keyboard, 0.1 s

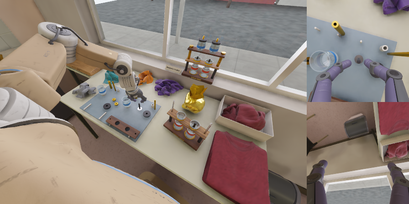R 603 255 20, 32 91 26, -63 0 77, 126, tips 0 -74 146, 0 74 147. L -96 534 490, 7 94 34, 98 0 -21, 26, tips 0 21 146, 0 -21 146. Base. Head 36 48. Camera 626, 0 74 67, 100 0 0

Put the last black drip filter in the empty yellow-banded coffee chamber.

L> d1 r1 s1 x1
